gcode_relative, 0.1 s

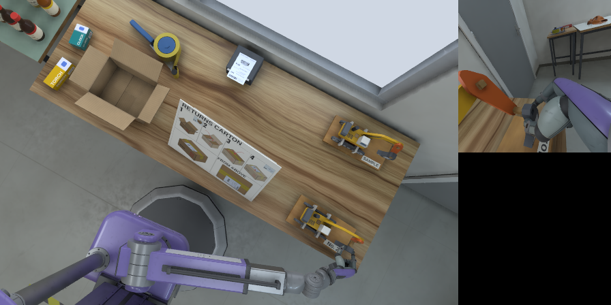R 350 -684 94, 79 -5 -62, -14 -99 -9, 9, tips 15 26 121, 15 66 123, 7 33 70, -8 28 64, -17 31 57. Base. Camera 387 -167 1416, 10 4 -99, 40 -92 1

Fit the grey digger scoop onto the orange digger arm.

G91 G1 X1.2 Y-0.4 Z0.1 A0.0 B0.0 C0.0 S0.0
